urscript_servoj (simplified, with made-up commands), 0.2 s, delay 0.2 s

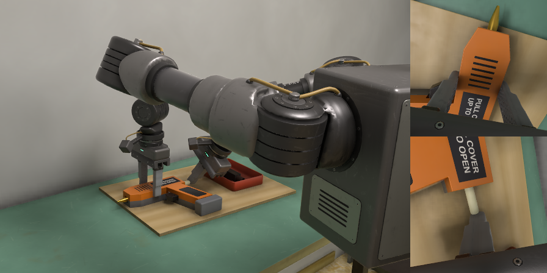R joints 91 -13 -111 60 -45 -12 -124, 652 152 33, 47 33 -82, 81 21 55, 0. L joints 100 26 -118 73 -71 15 62, 617 288 42, 0 1 -100, 97 26 0, 54. Torso joints 659. Base. Camera -499 655 548, 87 -40 -30, -41 -91 3
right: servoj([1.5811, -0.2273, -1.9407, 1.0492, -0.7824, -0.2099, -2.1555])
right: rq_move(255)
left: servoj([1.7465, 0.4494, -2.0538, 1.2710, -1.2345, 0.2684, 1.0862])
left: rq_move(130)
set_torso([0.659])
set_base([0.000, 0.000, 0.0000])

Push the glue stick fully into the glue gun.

right: servoj([1.5820, -0.1939, -1.9359, 1.0814, -0.7532, -0.1996, -2.1711])
left: servoj([1.7456, 0.4537, -2.0510, 1.2729, -1.2326, 0.2724, 1.0849])
left: rq_move(93)
set_base([0.000, 0.000, 0.0003])
